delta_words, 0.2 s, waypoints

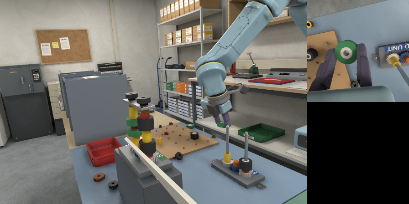R 228 237 655, 31 94 15, 45 -1 -89, 34. Camera 344, -2 22 98, 100 8 0

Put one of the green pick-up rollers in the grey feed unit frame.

R left 18 up 38 near 45 tipaway 2 tipright 3 close 34
